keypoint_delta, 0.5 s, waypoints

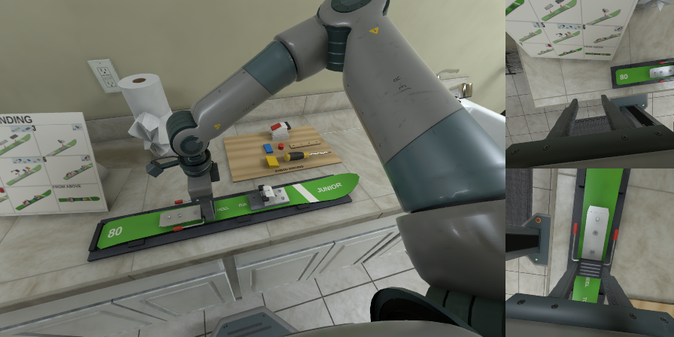R -127 473 299, -1 100 0, -24 0 97, 55. L -557 242 182, 0 100 0, 97 0 24, 56. Base. Head -14 46. Camera 525, 0 72 69, 100 0 0

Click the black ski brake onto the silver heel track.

R501513500498501509502501490 L499501502502499499502499499 B500500500 E500499
